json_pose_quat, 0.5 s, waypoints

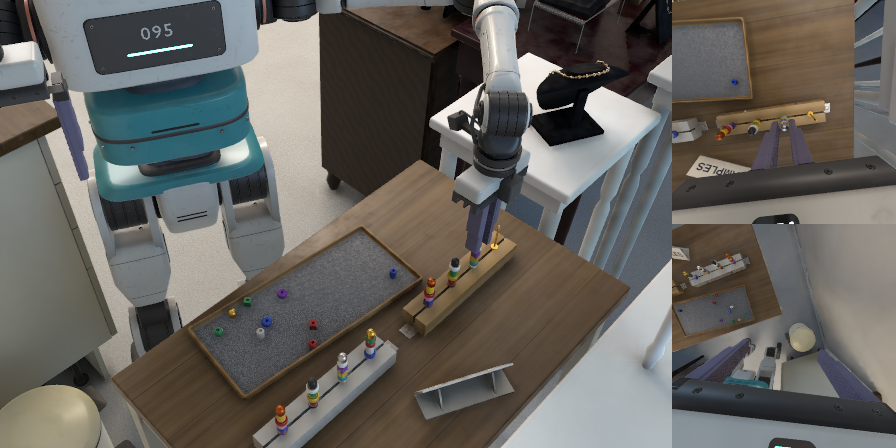R 425 -200 384, 0 0 -100, 0 -100 0, 128. L 452 436 96, 0 0 -100, -46 89 0, 18. Camera 1153 -35 966, -66 21 -72, 30 95 0
{"right": {"position": [0.425, -0.200, 0.384], "rotation": [0.000, -1.000, 0.000, 0.000], "gripper": 0.128}, "left": {"position": [0.452, 0.436, 0.096], "rotation": [0.001, 0.234, -0.972, -0.001], "gripper": 0.018}}

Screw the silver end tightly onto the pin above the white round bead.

{"right": {"rotation": [0.000, -1.000, 0.001, 0.000]}, "left": {"rotation": [0.001, 0.707, -0.707, -0.001]}}
